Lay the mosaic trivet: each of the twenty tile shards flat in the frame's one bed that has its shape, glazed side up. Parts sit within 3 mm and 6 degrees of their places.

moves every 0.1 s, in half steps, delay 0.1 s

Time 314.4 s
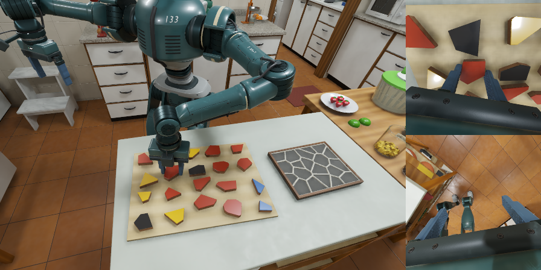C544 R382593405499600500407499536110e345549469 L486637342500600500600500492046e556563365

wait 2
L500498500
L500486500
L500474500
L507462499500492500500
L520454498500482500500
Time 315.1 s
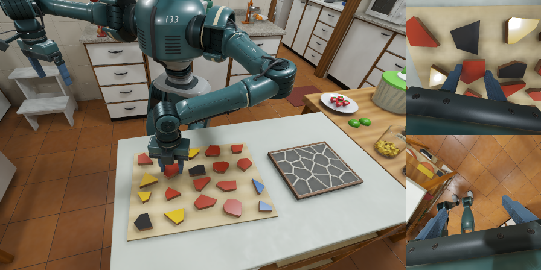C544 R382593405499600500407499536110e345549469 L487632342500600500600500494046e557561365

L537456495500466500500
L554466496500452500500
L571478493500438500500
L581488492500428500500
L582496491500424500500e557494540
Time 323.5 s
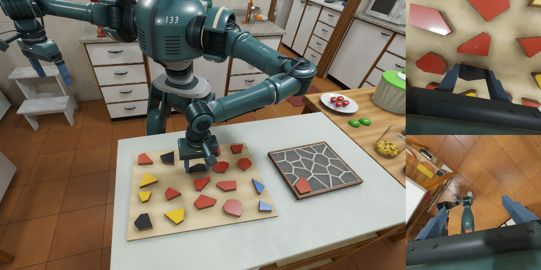C544 R382593405499600500407499536110e345549469 L506633344501600499401501483053e575565375

L555456497500498500500
L582464499
L605478500500498500500
L619488497500498500500
L625498497500496500500
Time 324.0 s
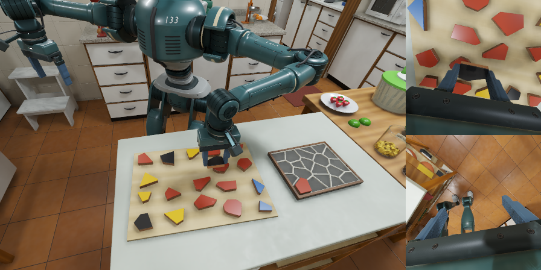C544 R382593405500600500407499536110e345549469 L526624343500600499402500482053e589562390

L627500498
L627500498500498500500
L627500498
L629500496501496499500
L626500496
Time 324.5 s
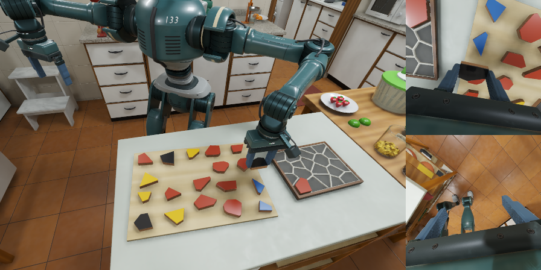C544 R382593405500600500407499536110e345549469 L557624342500600499402500480053e598561406

L626500496500498500500
Re500498500 L626500496500498500500e510504534
L627500495500496500500e506506524
L627500495e504504513
L627502498
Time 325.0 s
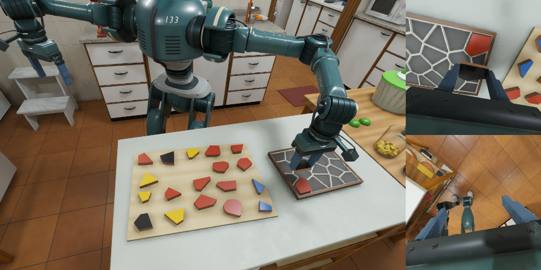C544 R382593405499600500407499536110e345549469 L594624341500600500403500477053e602561416

L627504498499498499500
L627510495500496500500
L622516495
L592524495
L558526497
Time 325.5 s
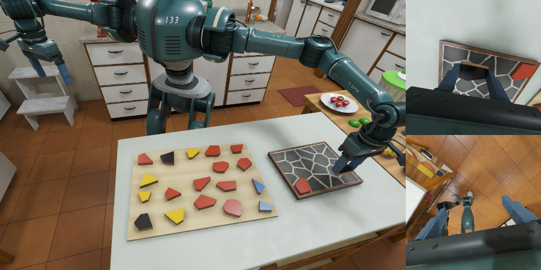C544 R382593405499600500407499536110e345549469 L625626340499600500403499475053e600561411

L524518496
L507506499499498499500
hold
hold
L501506499499502496500
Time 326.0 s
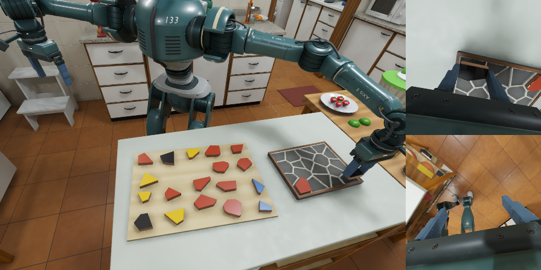C544 R382593405499600500407499536110e345549469 L633630340499600500403499474053e599562406

L503514500
L503520503500500497500
L501520501
L500518500
L500516500
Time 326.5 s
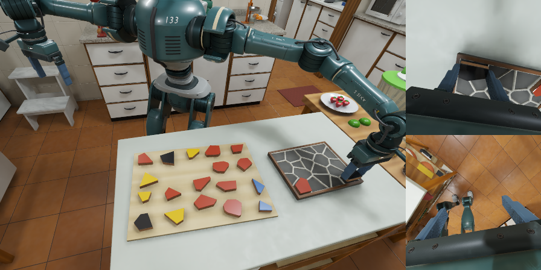C544 R382593405499600500407499536110e345549469 L633633340502600500403502475053e599562406

L500510500
L500504500500500500506
hold
hold
hold
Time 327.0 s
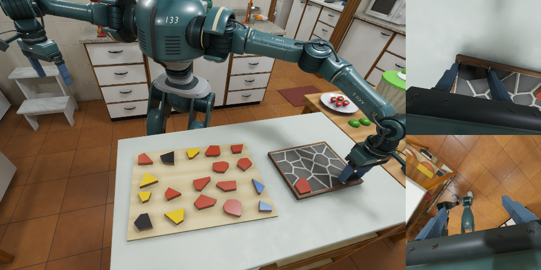C544 R382593405499600500407499536110e345549469 L633636340502600500403502475059e598563406

L500498500
L500488500
L499476499
L487470495
L472470494500496500497
L445472489500492500500
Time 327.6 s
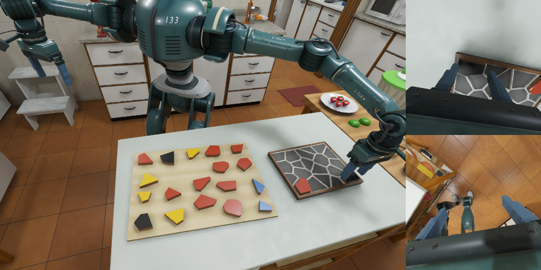C544 R382593405499600500407499536110e345549469 L631631339502600499403502474058e599562407

L420478482500488500500
L395486473500486500500
L380494470501484501500
L372498470501482501500
L372500470501482501500
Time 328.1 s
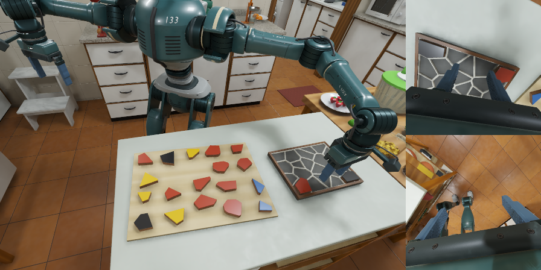C544 R382593405499600500407499536110e345549469 L603627333502600500408502461056e599561408

L372500470500482500500
L373500469500482500500
L373500469500482503500e474502447
Re501496501 L373500469500482503500e466496441
L373500469501482501500
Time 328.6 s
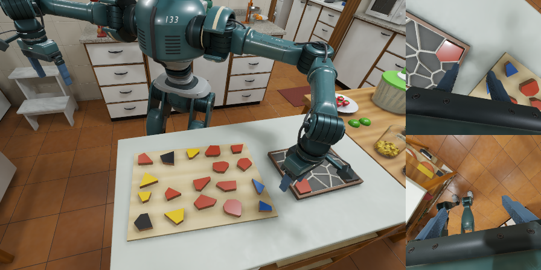C544 R382593405499600500407499536110e345549469 L569627325501600500416501446056e593562396

L373498469500482500500
L373502471500482500500
L373500469499482501500
L373500469500482503500
L373500469501482501500
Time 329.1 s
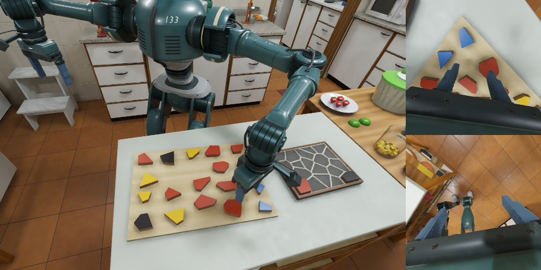C544 R382593405499600500407499536110e345549469 L535626317501600500425500433056e578562378

L373502469500482500500
L373504469500482500500
L373508469499484501500e399500447
L378512470499484501500
L409516477499488501500
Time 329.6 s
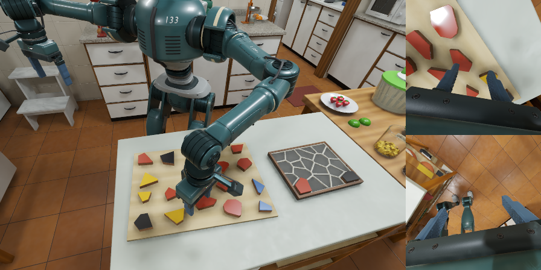C544 R382593405499600500407499536110e345549469 L501628309501600500437500422056e552563363

L442520486500492500500
L476514492
L493504498
L500500500499500501500
hold
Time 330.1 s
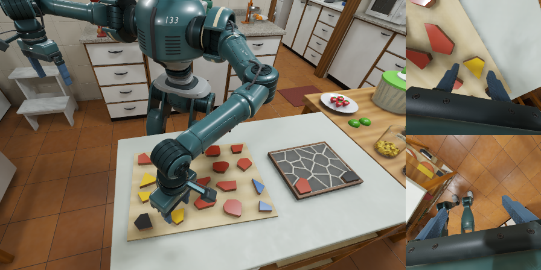C544 R382593405499600500407499536110e345549469 L493631307500600500440500420056e545565361

hold
L503508500
L504518502
L504528502
L503530500
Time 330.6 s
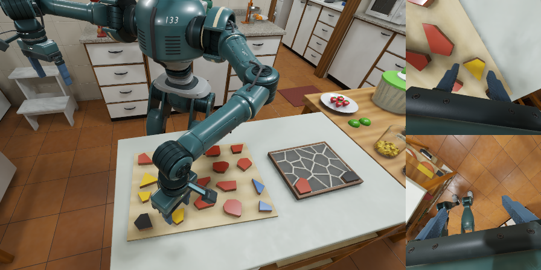C544 R382593405499600500407499536110e345549469 L494634307500600500440500420056e545566361

L501520499
L500508500499500499497
hold
L500498500500500500497
hold
